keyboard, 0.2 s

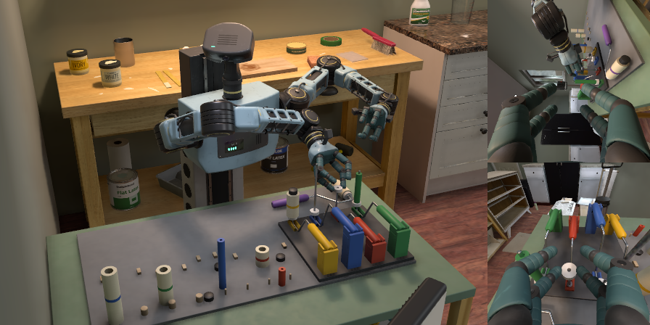R 256 817 1445, 36 46 -81, -91 0 -41, 32, tips 18 -24 131, 19 24 131, -19 19 134, -19 -19 134. L 380 773 1703, -48 1 -88, -1 100 1, 34, tips 18 26 131, 19 -25 130, -19 -25 131, -19 25 131. Base. Camera 950, -1 46 89, 100 1 0

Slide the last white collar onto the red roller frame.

R> f9
